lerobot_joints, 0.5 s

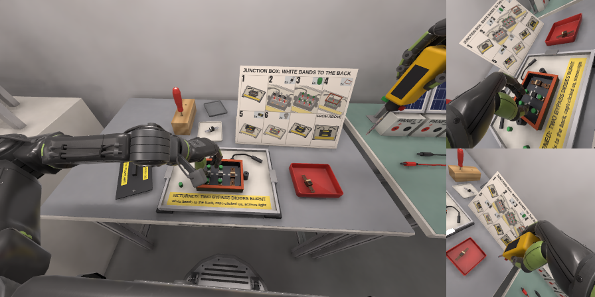R joints 120 69 -78 90 99 -93 5, 455 -378 331, 0 0 -100, 94 34 0, 36, tips 17 21 124, 21 72 126, 3 72 125, -13 67 121, -28 67 109. L joints 77 48 -78 138 52 -72 55, 374 63 77, 7 -6 -100, -79 61 -9, 23, tips 15 -28 124, 24 -66 125, 6 -66 125, -10 -40 66, -22 -39 59. Torso joints 392. Base. Head 4 48. Camera 100 4 479, 66 4 -75, 7 -100 0
{"right_j1.pos": 119.5, "right_j2.pos": 69.3, "right_j3.pos": -77.9, "right_j4.pos": 90.0, "right_j5.pos": 99.0, "right_j6.pos": -92.6, "right_j7.pos": 5.1, "right_grip.pos": 37, "right_thumb_x.pos": 16.5, "right_thumb_y.pos": 20.8, "right_thumb_z.pos": 124.2, "right_index_x.pos": 21.2, "right_index_y.pos": 71.6, "right_index_z.pos": 125.7, "right_middle_x.pos": 3.4, "right_middle_y.pos": 71.7, "right_middle_z.pos": 125.2, "right_ring_x.pos": -12.6, "right_ring_y.pos": 67.1, "right_ring_z.pos": 121.4, "right_little_x.pos": -27.7, "right_little_y.pos": 67.3, "right_little_z.pos": 109.4, "left_j1.pos": 77.4, "left_j2.pos": 47.7, "left_j3.pos": -78.4, "left_j4.pos": 138.4, "left_j5.pos": 52.1, "left_j6.pos": -71.8, "left_j7.pos": 55.2, "left_grip.pos": 24, "left_thumb_x.pos": 14.9, "left_thumb_y.pos": -27.7, "left_thumb_z.pos": 124.4, "left_index_x.pos": 23.6, "left_index_y.pos": -66.2, "left_index_z.pos": 125.2, "left_middle_x.pos": 6.2, "left_middle_y.pos": -66.1, "left_middle_z.pos": 125.0, "left_ring_x.pos": -10.2, "left_ring_y.pos": -40.2, "left_ring_z.pos": 66.1, "left_little_x.pos": -21.6, "left_little_y.pos": -38.8, "left_little_z.pos": 59.4, "t1.pos": 392.3, "forward.pos": 0.0, "left.pos": 0.0, "turn_left.pos": 0.0, "pan.pos": 3.7, "tilt.pos": 48.3}

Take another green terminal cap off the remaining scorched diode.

{"right_j1.pos": 119.7, "right_j2.pos": 69.3, "right_j3.pos": -77.8, "right_j4.pos": 90.3, "right_j5.pos": 99.0, "right_j6.pos": -92.7, "right_j7.pos": 5.4, "right_grip.pos": 22, "right_thumb_x.pos": 18.1, "right_thumb_y.pos": 54.7, "right_thumb_z.pos": 112.3, "right_index_x.pos": 20.8, "right_index_y.pos": 52.0, "right_index_z.pos": 120.2, "right_middle_x.pos": 3.2, "right_middle_y.pos": 59.7, "right_middle_z.pos": 121.3, "right_ring_x.pos": -12.0, "right_ring_y.pos": 63.2, "right_ring_z.pos": 120.4, "right_little_x.pos": -27.6, "right_little_y.pos": 67.2, "right_little_z.pos": 109.4, "left_j1.pos": 77.7, "left_j2.pos": 17.7, "left_j3.pos": -84.0, "left_j4.pos": 125.8, "left_j5.pos": 42.1, "left_j6.pos": -106.5, "left_j7.pos": 96.8, "left_grip.pos": 24, "left_thumb_x.pos": 14.5, "left_thumb_y.pos": -27.7, "left_thumb_z.pos": 124.5, "left_index_x.pos": 23.6, "left_index_y.pos": -66.1, "left_index_z.pos": 125.2, "left_middle_x.pos": 6.4, "left_middle_y.pos": -66.1, "left_middle_z.pos": 125.2, "left_ring_x.pos": -10.2, "left_ring_y.pos": -40.3, "left_ring_z.pos": 66.1, "left_little_x.pos": -21.4, "left_little_y.pos": -38.8, "left_little_z.pos": 59.5, "t1.pos": 393.4, "forward.pos": 0.1, "left.pos": 0.2, "turn_left.pos": 0.0, "pan.pos": 3.9, "tilt.pos": 48.3}
